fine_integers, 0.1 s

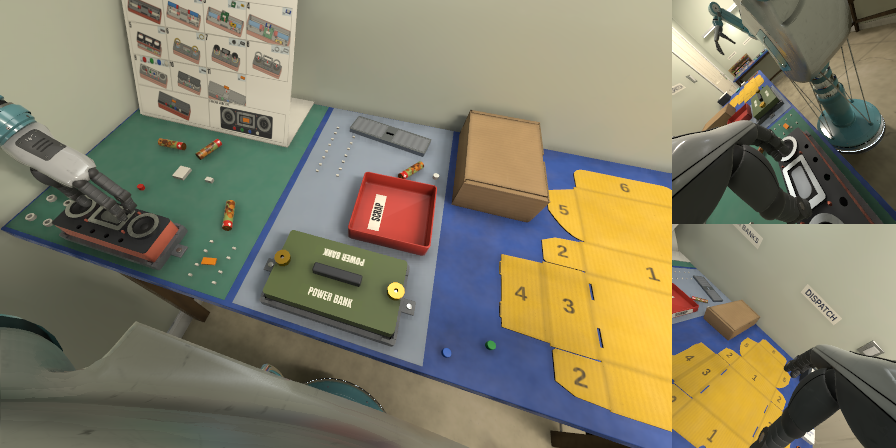R 314 -453 313, 0 0 -100, 100 0 0, 96, tips 15 -12 123, 21 106 124, 4 106 125. L 308 490 83, -3 0 -100, -5 100 0, 65, tips 15 -7 124, 24 -87 125, 6 -87 125. Base. Head 18 57. Camera 159 22 467, 52 17 -84, 31 -95 0
31429,-45281,31302,-22215,-22184,-8,9600,1502,-1200,12308,2122,10562,12426,404,10632,12533,30765,49030,8267,708,-31059,-41,6547,1485,-657,12440,2356,-8716,12534,644,-8692,12529,0,0,0,3155,9945

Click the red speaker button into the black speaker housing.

31438,-45295,31262,-22211,-22181,-8,9600,1500,-1198,12309,2123,10560,12426,403,10630,12534,30764,49029,9167,709,-31055,-37,6577,1469,-675,12445,2356,-8616,12534,686,-8658,12542,-4,1,0,3148,9941
